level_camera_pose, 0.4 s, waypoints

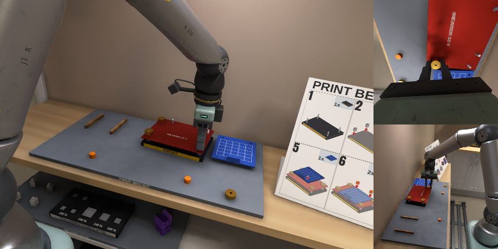R 71 349 564, 0 100 0, 15 0 99, 23. Camera 1261, 4 46 88, 100 -9 0
R518587391500600500515500599023

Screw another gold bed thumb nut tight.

R518587391500600500587500550012
